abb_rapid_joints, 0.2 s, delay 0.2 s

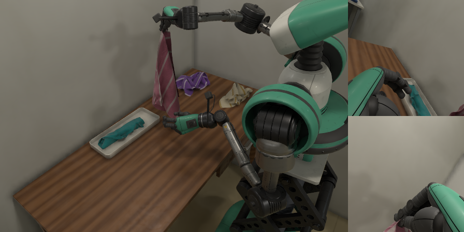R joints 111 10 -81 86 31 -116 94, 567 -29 1309, 53 -23 -81, 61 -57 56, 0, tips 16 46 125, 27 48 125, 6 47 125, -10 43 56, -22 42 51. L joints -7 5 -35 124 -62 -67 134, 469 93 990, 90 -28 -34, -30 -95 -1, 40, tips 15 -19 124, 24 -74 125, 6 -74 125, -10 -40 66, -21 -39 59. Torso joints 312. Base. Camera -70 814 1708, 46 -63 -62, -83 -56 -4
T_ROB_R: MoveAbsJ [111.0,10.1,-80.9,86.1,31.4,-115.6,94.1], vmax, fine, tool0;
T_ROB_R: g_MoveTo 0.0;
T_ROB_R: Set_thumb [16.2,45.9,124.8];
T_ROB_R: Set_index [26.9,48.3,125.1];
T_ROB_R: Set_middle [5.7,46.8,125.4];
T_ROB_R: Set_ring [-10.0,42.9,56.0];
T_ROB_R: Set_little [-21.8,41.8,51.1];
T_ROB_L: MoveAbsJ [-6.6,5.3,-35.3,123.9,-62.3,-66.6,134.0], vmax, fine, tool0;
T_ROB_L: g_MoveTo 40.0;
T_ROB_L: Set_thumb [14.9,-19.3,124.2];
T_ROB_L: Set_index [23.6,-74.2,125.1];
T_ROB_L: Set_middle [6.1,-74.4,125.0];
T_ROB_L: Set_ring [-9.8,-40.3,65.9];
T_ROB_L: Set_little [-21.1,-39.1,59.3];
Set_torso [312.1];
Set_base [0.0,0.0,0.0];

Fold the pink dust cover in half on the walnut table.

T_ROB_R: MoveAbsJ [111.1,10.0,-80.9,86.0,31.4,-115.6,94.1], vmax, fine, tool0;
T_ROB_R: Set_thumb [18.8,76.0,109.9];
T_ROB_R: Set_index [18.6,34.9,119.0];
T_ROB_R: Set_middle [4.7,33.6,117.3];
T_ROB_R: Set_ring [-10.3,42.4,56.2];
T_ROB_R: Set_little [-21.2,41.1,51.3];
T_ROB_L: MoveAbsJ [-2.7,8.5,-37.1,121.8,-59.9,-66.5,137.8], vmax, fine, tool0;
T_ROB_L: g_MoveTo 30.7;
T_ROB_L: Set_thumb [14.9,-24.3,124.2];
T_ROB_L: Set_index [23.6,-70.2,125.1];
T_ROB_L: Set_middle [6.1,-70.4,125.0];
T_ROB_L: Set_ring [-9.8,-40.5,66.2];
T_ROB_L: Set_little [-21.0,-39.3,59.2];
Set_base [-0.1,0.0,0.0];
